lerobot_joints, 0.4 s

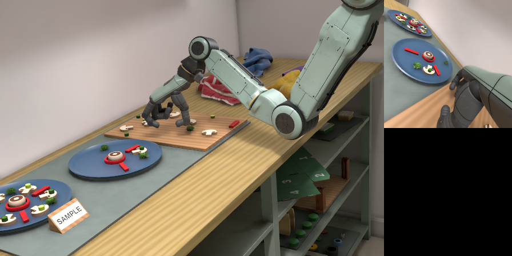R joints 10 25 100 22 -93 -30, 684 -10 53, 2 1 -100, 89 46 3, 29, tips 22 23 129, 22 90 130, 8 52 89, -13 48 80. Torso joints 603. Base. Camera -275 1278 627, 53 -78 -34, -84 -53 -10
{"j1.pos": 9.9, "j2.pos": 24.8, "j3.pos": 100.3, "j4.pos": 22.2, "j5.pos": -92.5, "j6.pos": -29.7, "grip.pos": 25, "thumb_x.pos": 21.5, "thumb_y.pos": 22.8, "thumb_z.pos": 128.9, "index_x.pos": 21.8, "index_y.pos": 89.7, "index_z.pos": 130.3, "middle_x.pos": 8.1, "middle_y.pos": 52.3, "middle_z.pos": 89.2, "ring_x.pos": -13.3, "ring_y.pos": 48.2, "ring_z.pos": 79.9, "t1.pos": 602.8, "forward.pos": 0.0, "left.pos": 0.0, "turn_left.pos": 0.0}

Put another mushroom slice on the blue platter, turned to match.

{"j1.pos": 17.7, "j2.pos": 25.4, "j3.pos": 98.9, "j4.pos": 20.6, "j5.pos": -91.0, "j6.pos": -28.2, "grip.pos": 26, "thumb_x.pos": 21.6, "thumb_y.pos": 22.7, "thumb_z.pos": 128.8, "index_x.pos": 22.0, "index_y.pos": 89.5, "index_z.pos": 129.7, "middle_x.pos": 8.1, "middle_y.pos": 52.3, "middle_z.pos": 89.4, "ring_x.pos": -13.3, "ring_y.pos": 48.3, "ring_z.pos": 80.2, "t1.pos": 602.8, "forward.pos": 0.0, "left.pos": 0.0, "turn_left.pos": 0.0}
